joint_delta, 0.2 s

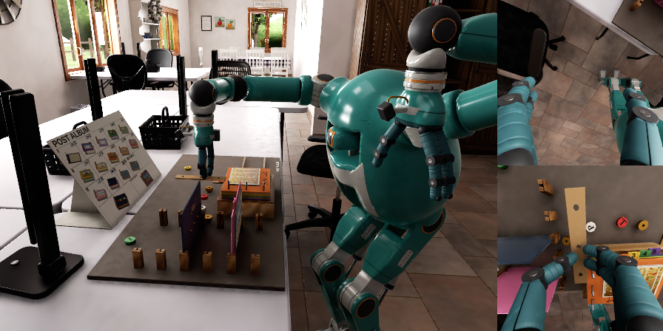R joints 110 45 -68 81 -90 94 -5, 568 -76 895, 1 1 -100, -41 -91 -1, 7, tips 0 -12 144, 12 12 146, -12 12 146. L joints 85 129 -42 120 -55 96 -66, 319 424 1053, 0 0 -100, 0 -100 0, 126, tips 0 75 145, 12 -74 147, -12 -74 147. Torso joints 393. Base. Camera 776 847 1275, -33 -88 -35, -94 35 1

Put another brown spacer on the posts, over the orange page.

R490527511630515505603493t500510495i500492497m500493497 L500500500500500500500500 B500500500
